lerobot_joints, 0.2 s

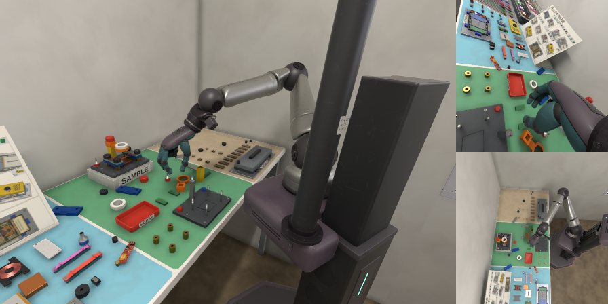R joints 31 61 96 123 -73 43 18, 324 301 134, 0 -1 -100, 19 98 0, 24, tips 15 27 125, 24 66 125, 6 67 125, -10 40 66, -22 39 59. Torso joints 624. Base. Camera -301 518 487, 77 -50 -41, -52 -85 6
{"j1.pos": 30.7, "j2.pos": 61.2, "j3.pos": 95.8, "j4.pos": 123.2, "j5.pos": -73.3, "j6.pos": 43.5, "j7.pos": 17.5, "grip.pos": 25, "thumb_x.pos": 14.9, "thumb_y.pos": 27.4, "thumb_z.pos": 124.6, "index_x.pos": 23.9, "index_y.pos": 66.2, "index_z.pos": 125.0, "middle_x.pos": 6.4, "middle_y.pos": 66.6, "middle_z.pos": 125.3, "ring_x.pos": -10.1, "ring_y.pos": 40.4, "ring_z.pos": 66.2, "little_x.pos": -21.6, "little_y.pos": 38.8, "little_z.pos": 59.3, "t1.pos": 623.9, "forward.pos": 0.0, "left.pos": 0.0, "turn_left.pos": 0.0}

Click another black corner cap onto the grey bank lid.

{"j1.pos": 17.4, "j2.pos": 62.5, "j3.pos": 93.0, "j4.pos": 117.0, "j5.pos": -72.8, "j6.pos": 44.3, "j7.pos": 14.4, "grip.pos": 25, "thumb_x.pos": 15.6, "thumb_y.pos": 27.4, "thumb_z.pos": 125.2, "index_x.pos": 23.9, "index_y.pos": 66.2, "index_z.pos": 125.1, "middle_x.pos": 6.3, "middle_y.pos": 67.4, "middle_z.pos": 125.3, "ring_x.pos": -10.2, "ring_y.pos": 40.5, "ring_z.pos": 65.9, "little_x.pos": -21.1, "little_y.pos": 39.2, "little_z.pos": 59.0, "t1.pos": 623.4, "forward.pos": 0.0, "left.pos": -0.1, "turn_left.pos": 0.0}
